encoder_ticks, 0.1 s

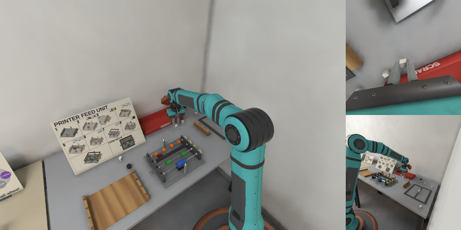R joints 26 12 100 0 68 4, 685 -306 48, 0 0 -100, 51 86 0, 17. Camera 143 375 793, 51 -61 -61, -78 -63 -1
2345,2180,3184,2048,2823,2098,17

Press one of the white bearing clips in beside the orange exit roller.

2339,2132,3218,2047,2839,2332,0
